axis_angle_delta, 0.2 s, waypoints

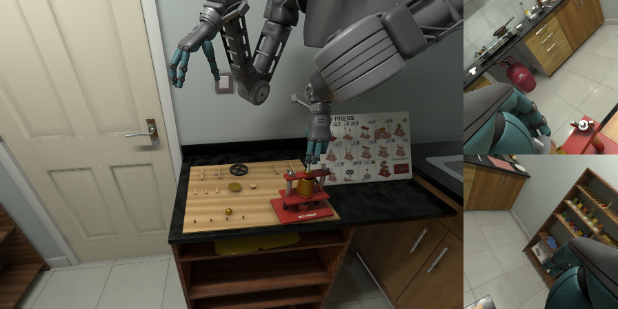R 412 -206 1342, 0 0 -100, 100 0 0, 96, tips 15 -12 123, 21 106 124, 4 106 125, -13 107 122. L 147 6 1099, 0 0 -100, -72 -69 0, 22, tips 15 -27 124, 24 -64 125, 7 -65 125, -10 -43 56. Base. Camera 687 339 1465, -49 -70 -51, -81 58 -2

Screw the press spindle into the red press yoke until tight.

right position: 0.0 0.0 0.0
left position: 0.0 0.0 0.0; rotation: 0.00 0.00 1.00 25.3; gripper: 2.9; thumb: 0.1 0.4 0.0; index: 0.0 -0.5 0.0; middle: 0.0 -0.4 0.0; ring: 0.0 0.0 0.0
base: 0.0 0.0 0.0
